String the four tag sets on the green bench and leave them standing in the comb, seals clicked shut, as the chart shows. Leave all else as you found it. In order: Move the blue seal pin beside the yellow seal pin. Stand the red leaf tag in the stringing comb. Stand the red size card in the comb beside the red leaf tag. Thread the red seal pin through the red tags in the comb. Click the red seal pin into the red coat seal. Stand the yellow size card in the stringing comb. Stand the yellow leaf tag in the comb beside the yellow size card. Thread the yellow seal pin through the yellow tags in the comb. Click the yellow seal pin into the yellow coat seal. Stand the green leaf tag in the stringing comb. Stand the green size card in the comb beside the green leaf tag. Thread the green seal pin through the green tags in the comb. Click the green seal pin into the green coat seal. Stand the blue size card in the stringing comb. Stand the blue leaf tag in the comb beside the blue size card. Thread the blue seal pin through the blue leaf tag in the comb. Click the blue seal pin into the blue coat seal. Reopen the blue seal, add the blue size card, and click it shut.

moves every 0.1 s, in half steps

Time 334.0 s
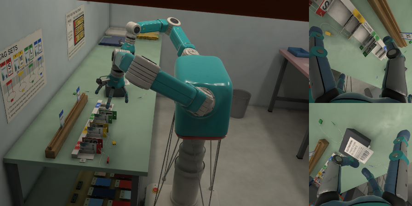C528 R465650660479596484598520493013t500487611i594500611m500513611r404500608e533602711 L462652546481596518402479505126t500571623i595500609m500429623r404500609e497588470

R422532481502558488500 L500498485t500488500m500511500
R403542476501574487500 L501498482t500492500m500510500
R393544473500580485500e391508427 L500496480t500495500m500510500
R393544473502582484500e394512413 L499498481t500495500m500511500
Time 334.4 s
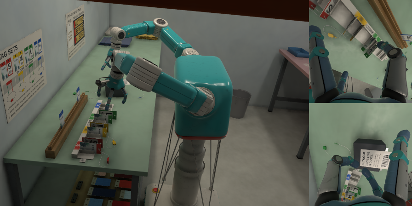C528 R444660655486599493581508442013t500487611i594500611m500513611r404500608e512603698 L462652542481596518402479505098t500556623i597500608m500445624r404500608e499588467

R400540475503576486500 L501498482t500495500m500511500
R408534478503568486500 L502498484t500494500m500511498
R419528482502560488500 L501496487t500493500m500511495
R439526484501548493500 L502496488t500492500m500512491
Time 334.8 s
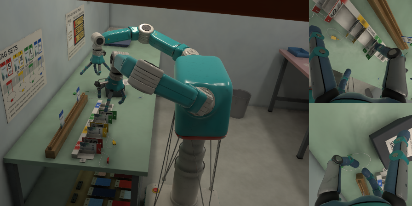C528 R423668650496600499542501409013t500487611i594500611m500513611r404500608e492610677 L461652539481596518402479505078t500549623i596500608m500458622r404500608e500589464

R456524488502538495500 L502496490t500492498m500512489
R462522492503534497500 L501496493t500493496m500511492
R459522491501532497500 L501498493t500491494m500511496
R466526491499532498500 L500498489t500489491m500510499
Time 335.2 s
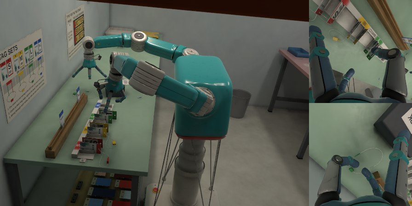C528 R413674648501600500515500401013t500487611i594500611m500513611r404500608e484619661 L461652537481596518402479505054t500539620i596500608m500472612r404500608e501590462

R480540493501534502500 L500498485t500488491m500513499
R488538498502528504500 L501496482t500490494m500512500
R496518500 L503496481t500493497m500505499
R500502500 L500498480t500495500m500505500
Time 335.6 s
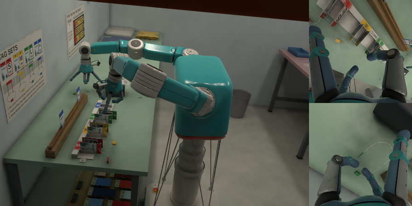C528 R410681647500600500496500400013t500487611i594500611m500513611r404500608e482626654 L461652534481596518402479505030t500527611i596500608m500484612r404500608e503591459

L501498482t500495500
L501496482t500495500m500502500
R502496499500502500500 L500496480t500494500
L500498480t500495500
